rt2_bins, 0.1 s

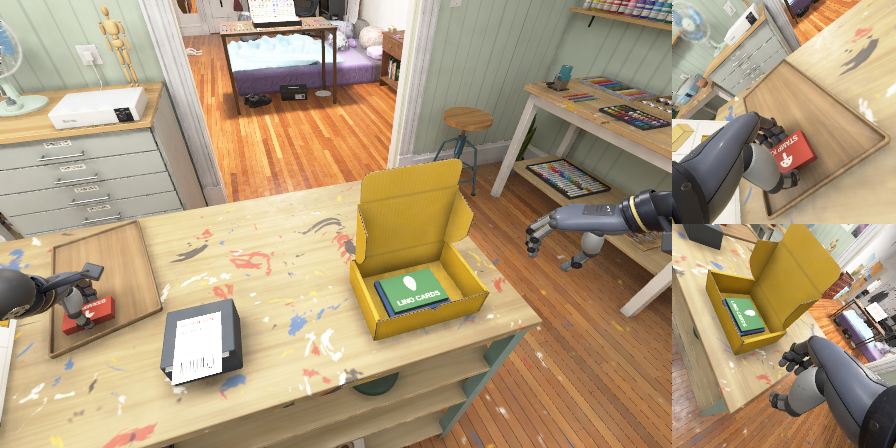R 527 -412 147, 3 4 -100, 64 76 6, 40, tips 15 19 124, 21 74 125, 4 75 125, -13 75 122, -28 77 109. L 506 497 27, 0 0 -100, -90 -44 0, 50, tips 15 -16 124, 21 -80 125, 4 -81 125, -13 -81 121, -28 -83 109. Base. Head -1 42. Camera 134 -2 591, 74 -1 -67, -2 -100 0

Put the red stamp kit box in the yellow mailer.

0 128 128 128 128 128 128 148 128 128 128 128 128 128 128 128 128 128 128 128 128 128 128 127 128 128 128 128 128 106 128 128 128 128 128 128 128 128 128 128 128 128 128 128 128 128 128 128 128 128
